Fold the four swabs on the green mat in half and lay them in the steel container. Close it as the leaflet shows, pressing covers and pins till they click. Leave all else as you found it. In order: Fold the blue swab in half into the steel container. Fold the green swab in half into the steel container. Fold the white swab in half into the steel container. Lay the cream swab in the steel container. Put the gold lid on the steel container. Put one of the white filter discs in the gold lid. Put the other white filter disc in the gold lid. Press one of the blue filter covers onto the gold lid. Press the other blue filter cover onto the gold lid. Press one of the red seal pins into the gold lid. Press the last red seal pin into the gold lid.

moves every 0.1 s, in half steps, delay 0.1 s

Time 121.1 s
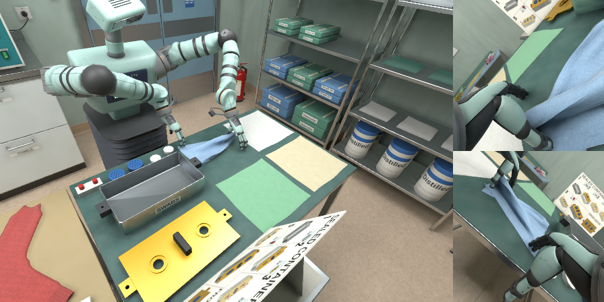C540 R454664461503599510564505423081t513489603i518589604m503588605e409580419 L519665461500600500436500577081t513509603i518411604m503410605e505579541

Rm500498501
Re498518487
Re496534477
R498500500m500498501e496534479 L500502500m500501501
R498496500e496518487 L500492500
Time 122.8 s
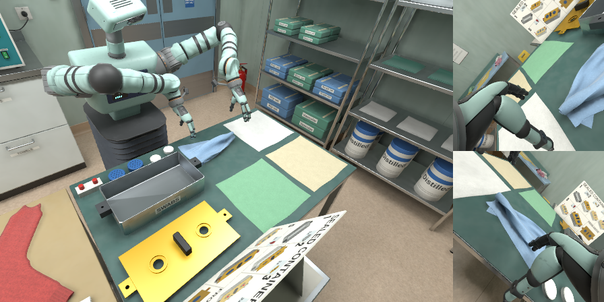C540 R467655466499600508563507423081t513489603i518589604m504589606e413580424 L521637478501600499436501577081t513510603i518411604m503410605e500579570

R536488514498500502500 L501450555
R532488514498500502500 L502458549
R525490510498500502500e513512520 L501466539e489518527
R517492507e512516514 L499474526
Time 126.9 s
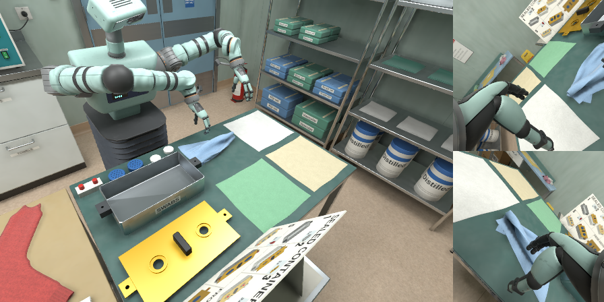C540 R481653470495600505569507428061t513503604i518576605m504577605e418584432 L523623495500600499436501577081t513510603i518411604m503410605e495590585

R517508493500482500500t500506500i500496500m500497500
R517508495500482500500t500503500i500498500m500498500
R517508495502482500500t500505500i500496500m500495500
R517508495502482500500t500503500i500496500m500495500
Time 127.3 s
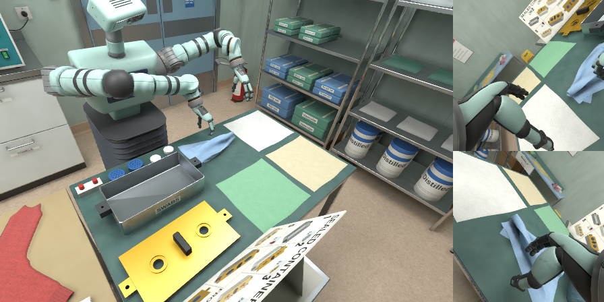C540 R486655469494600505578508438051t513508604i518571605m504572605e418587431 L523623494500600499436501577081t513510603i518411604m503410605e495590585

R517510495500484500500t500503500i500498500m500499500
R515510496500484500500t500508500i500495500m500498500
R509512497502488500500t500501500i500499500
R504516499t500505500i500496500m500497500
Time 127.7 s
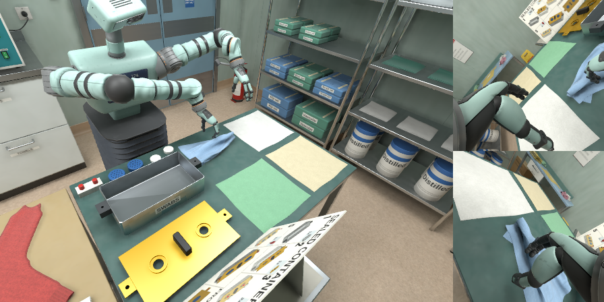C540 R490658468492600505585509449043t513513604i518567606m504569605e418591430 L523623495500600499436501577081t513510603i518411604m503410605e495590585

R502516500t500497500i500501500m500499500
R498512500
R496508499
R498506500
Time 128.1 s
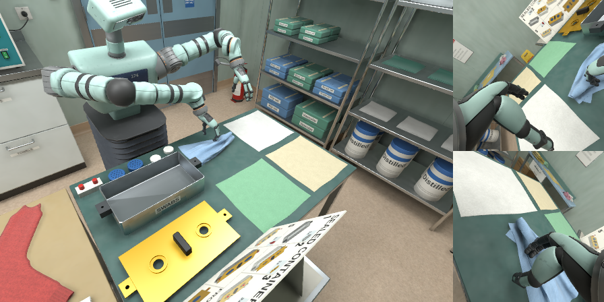C540 R490662467492600505586510450043t513512605i518567606m504568605e419594430 L523623495500600499436501577081t513510603i518411604m503410605e495590585

hold
hold
Rm499500500
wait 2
Rm500501500
R496496501
hold
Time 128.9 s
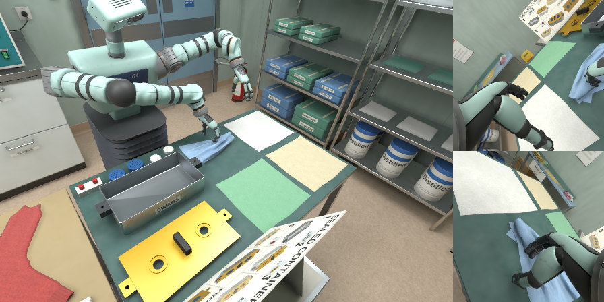C540 R491663467492600505586510450044t513511604i518568606m503567605e419595430 L523623495500600499436501577081t513510603i518411604m503410605e495590585

R496496499
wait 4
R496498501
R496500501
hold
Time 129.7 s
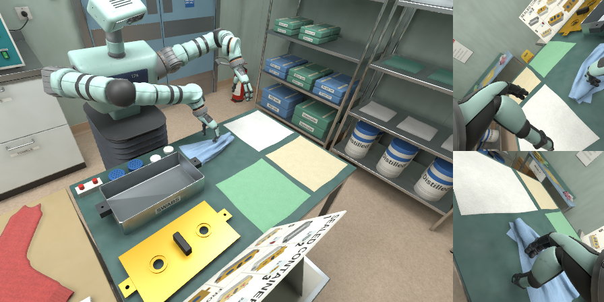C540 R490663467492600505586510450044t513511604i518568606m503568605e419594430 L523623495500600499436501577081t513510603i518411604m503410605e495590585

R498498500
R498500500
hold
hold
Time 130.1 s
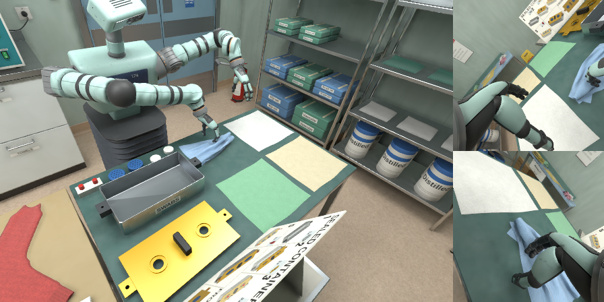C540 R490663467492600505586510450044t513511604i518568606m503568605e419595430 L523623495500600499436501577081t513510603i518411604m503410605e495590585

R496500501
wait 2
R498500500
Rm501499500
hold
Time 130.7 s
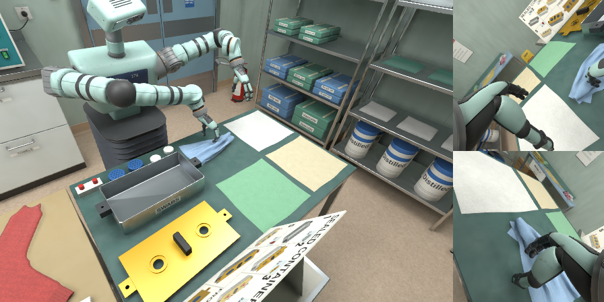C540 R490664467492600505586509450044t513511605i518568605m504567605e419595430 L523623495500600499436501577081t513510603i518411604m503410605e495590585

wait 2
R496500501m500500501
R493500507
R490500510
R487500514
R487500516
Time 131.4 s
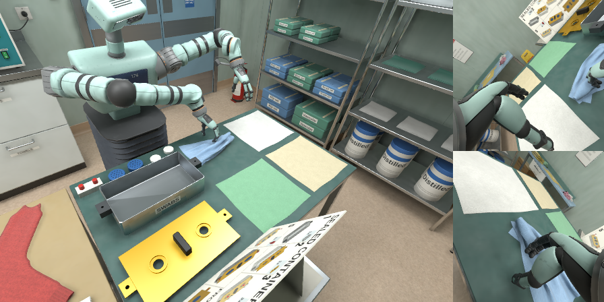C540 R490664468493600505586509449045t513511605i518568605m503568606e419595430 L523623494500600499436501577081t513510603i518411604m503410605e495590585

R487500516
R487498514
R487500514
R487500514m500498499
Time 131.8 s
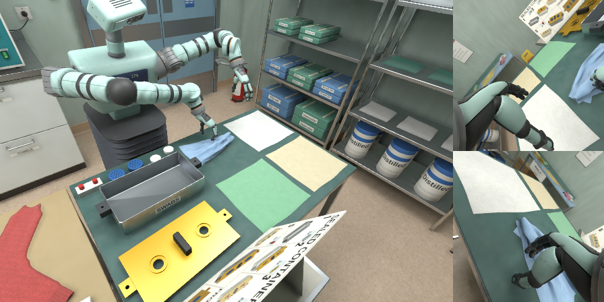C540 R488664471493600505586509449045t513511605i518568605m503569606e419594431 L523623495500600499436501577081t513510603i518411604m503410605e495590585

R485500516m500497499
R485500516
R487500514m500497500
R489500514
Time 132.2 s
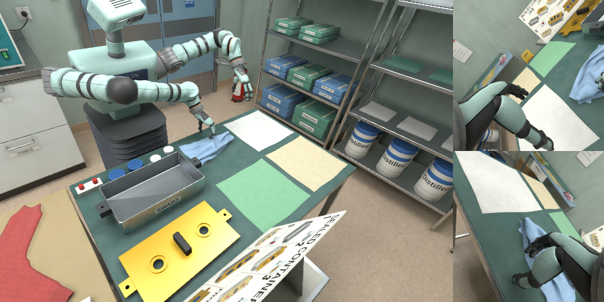C540 R485664474493600505586509449045t513511605i518569605m503568605e420593432 L523623494500600499436501577081t513510603i518411604m503410605e495590585

R487500514i500497500
R487500514i501496500
R487500514i501495500
R487500514
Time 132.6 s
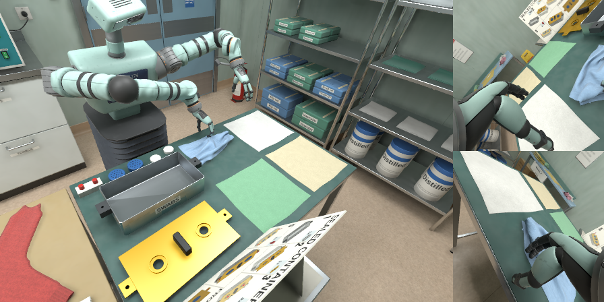C540 R484664477493600505586509449045t513511605i517571605m503567605e420593433 L523623494500600499436501577081t513510603i518411604m503410605e495590585

R487500514i501495500
R487500514i500495500m501500500
R487500516i500495499
R487500516
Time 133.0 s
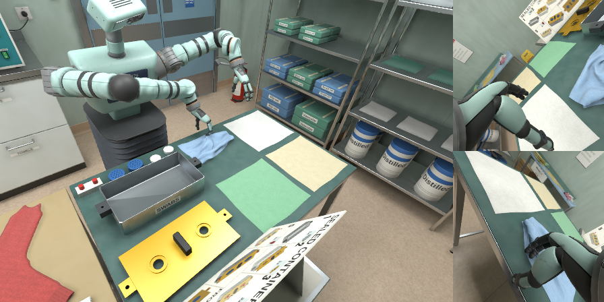C540 R482664480493600505586509449044t513511605i518568606m503567605e420592434 L523623494500600499436501577081t513510603i518411604m503410605e495590585

R487500514
R487500514i500501500m500499500
Ri500503501m500498500
Rm500497500
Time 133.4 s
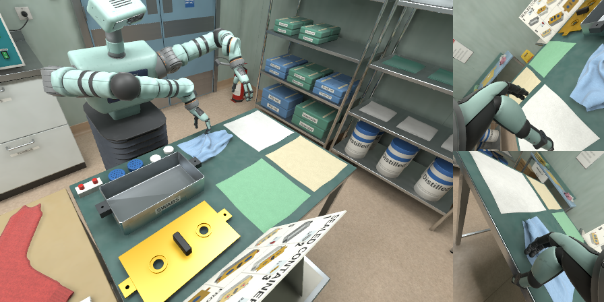C540 R480664482493600505586509449043t513511605i518564605m504569605e421591435 L523623494500600499436501577081t513510603i518411604m503410605e495590585

R495500503
Rm500496500
hold
R496500501m500495500
hold
Rm501495500
Rm501495500
hold
Rm500495500
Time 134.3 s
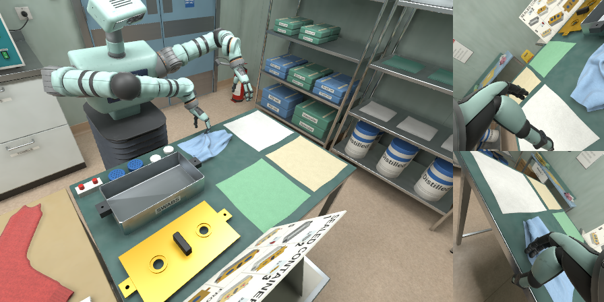C540 R480664483493600505586509450044t513511605i518567606m504568605e421591436 L523623494500600499436501577081t513510603i518411604m503410605e495590585

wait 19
Ri499501500
hold
Ri500501500m500497500
Rm500497499
hold
hold
Rm500500501
Rm500502501
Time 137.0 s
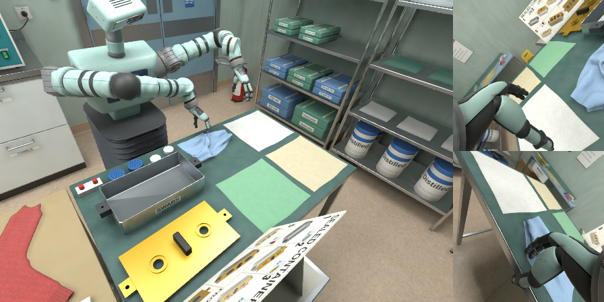C540 R479664483493600505586509450043t513511605i518568605m503565605e421591436 L523623495500600499436501577081t513510603i518411604m503410605e495590585

Rm500503501
Ri500499499
Rm500503500
R498496500500500500500t500499500i500500499m500504500
R498492500t500494500i500506500m500510500
R498486500i500506501m500510500
R496476499m500505500
R496466499m500501500
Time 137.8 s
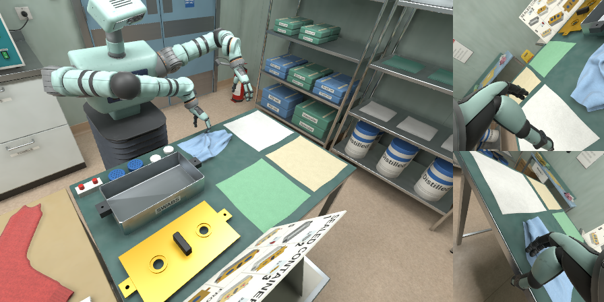C540 R479663483492600505586509449053t513508605i518572605m503573605e421591436 L523623494500600499436501577081t513510603i518411604m503410605e495590585

R495462493m500498500
R493462483498504500500
R489472470498508498500
R485484457498512498500
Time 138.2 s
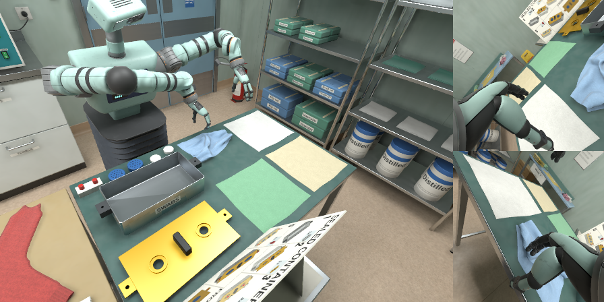C540 R479656481493600505585509448056t513505605i518573605m503574605e419585434 L523623495500600499436501577081t513510603i518411604m503410605e495590585

R482492450496516497500
R483496446496516497500
R481496446496516497500
R481494448496516497500
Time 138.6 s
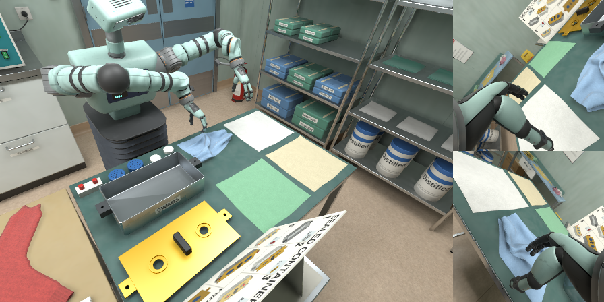C540 R476654470496600504579506439056t513505605i518573605m503573605e415582428 L523623494500600499436501577081t513510603i518411604m503410605e495590585

R483494448496516497500e483500471
R483496448497516495500
R483496448497516495500
R482496450496516497500
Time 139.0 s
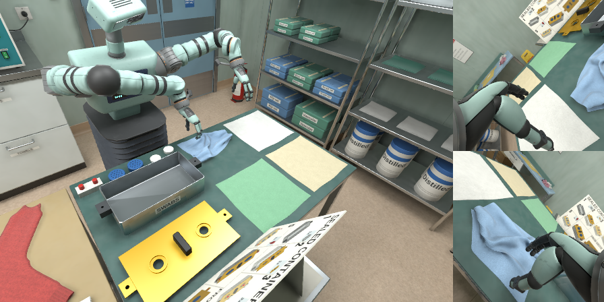C540 R472653458499600502571502430056t513505605i518573605m503573605e411581421 L523623495500600499436501577081t513510603i518411604m503410605e495590585

R485506459496512497500
R489520470496508499500
R493528483498504500500
R495532495
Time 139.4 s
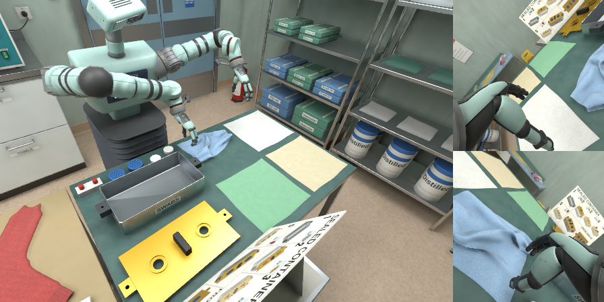C540 R470656449501600499564499424056t513505605i518573605m503573605e408581417 L523623494500600499436501577081t513510603i518411604m503410605e495590586

R496528501
R498520502
R498510500
hold
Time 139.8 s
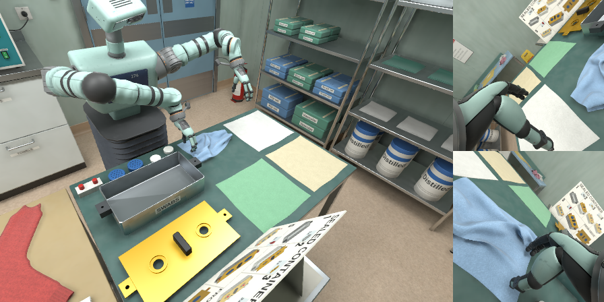C540 R469662448501600499564499423056t513505605i518573605m503573605e409585417 L523623495500600499436501577081t513510603i518411604m503410605e495590586

hold
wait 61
L496498499
L494500497
L495502495
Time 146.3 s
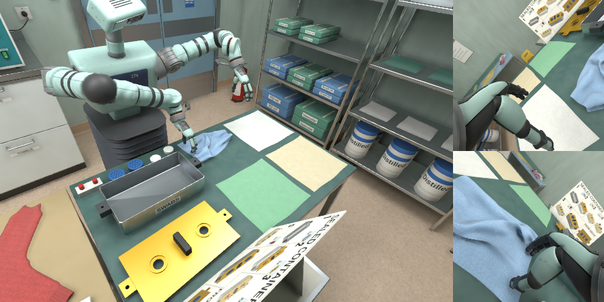C540 R469663448501600499564499423056t513505605i518573605m503573605e409585417 L523624494500600499436501577081t513510603i518411604m503410605e495590585

L493506493500502502500e507506493
L490508490e510510492
L490508488e508502491
L488510488500502500500e508502489
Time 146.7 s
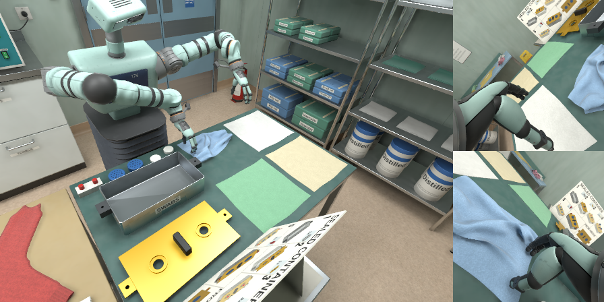C540 R469663448501600499564499423056t513505605i518573605m503573605e409585417 L521626492499600499437500577081t513510603i518411604m503410605e496591584

L486512485e511504486
L487514483500502502500e513506482
L487514481e511498482
L485512481500502500500e511498482
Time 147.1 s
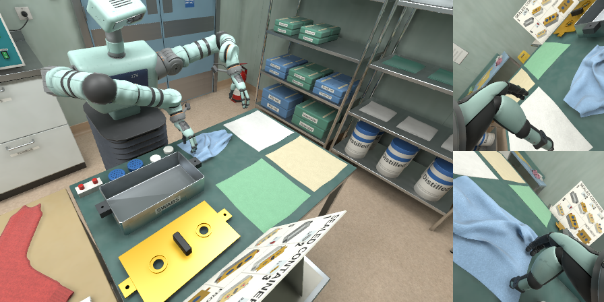C540 R469663448501600499564499423056t513505605i518573605m503573605e409585417 L519630489498600499438499578081t513510603i518411604m503410605e499592582

L483512481e513502482
L483512481500502500500e511496482
L485510483502502500500e511494482
L484508485e511496484
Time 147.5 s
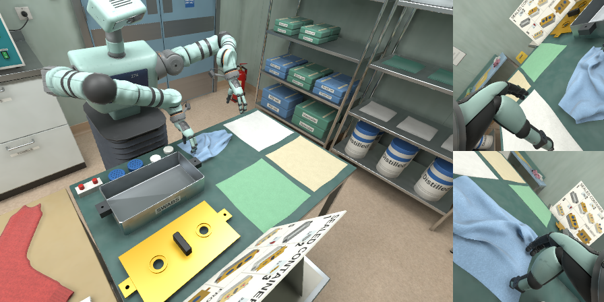C540 R469663448501600499564499423056t513505605i518573605m503573605e409585417 L516633484498600500439499579081t513510603i518411604m503410605e501591578

L484506485e509492483
L486506487500502498500e507490483
L486504489e507494485
L485502491502500498500e507490483
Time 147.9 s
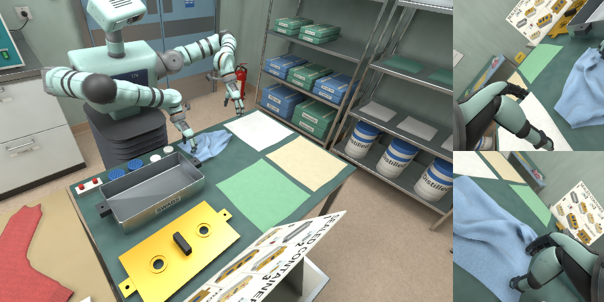C540 R469663448501600499564499423056t513505605i518573605m503573605e409585417 L514635481499600501440499580081t513510603i518411604m503410605e503589574

L487502494502498498500e507490485
L487500496e504492489
L486498498e501490492
L488498498498498500500e499486494
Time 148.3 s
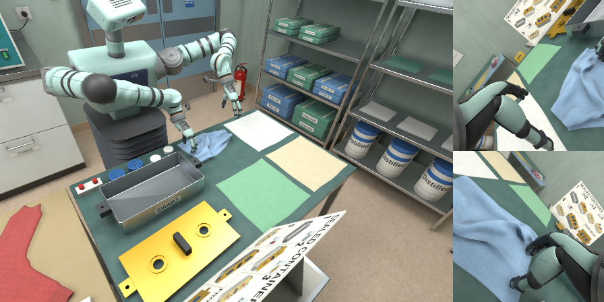C540 R469663448501600499564499423056t513505605i518573605m503573605e409585417 L511637479500600502439498579081t513510603i518411604m503410605e503586572

L488498500e497486491
L487496502500498498500e499490496
L489496502e499490494
L489496502500498500500e500494498
